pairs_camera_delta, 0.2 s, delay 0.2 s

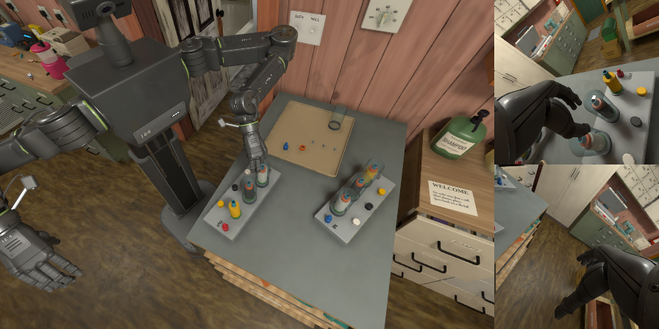R -383 195 466, 4 58 82, 75 53 -41, 81, tips 13 -10 103, 18 89 104, 3 90 105, -11 90 102, -24 88 86. L 16 -1 737, 4 58 81, -32 -76 56, 35, tips 13 -16 105, 20 -63 106, 5 -63 105, -8 -34 56, -18 -33 50. Base. Camera 1651, -4 -58 -81

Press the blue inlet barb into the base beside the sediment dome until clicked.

R: position x=+0 y=+0 z=+0 rotation rx=-0.1 ry=+0.0 rz=+0.0 thumb thumb_x=+0 thumb_y=+0 thumb_z=+0 | L: position x=+83 y=-65 z=+55 rotation rx=-0.2 ry=-4.1 rz=-6.1 thumb thumb_x=+0 thumb_y=+1 thumb_z=+0 index index_x=+0 index_y=+0 index_z=+0 middle middle_x=+0 middle_y=+0 middle_z=+0 ring ring_x=+0 ring_y=+0 ring_z=+0 little little_x=+0 little_y=+0 little_z=+0 | base forward=+0 left=+0 turn_left=+0.0
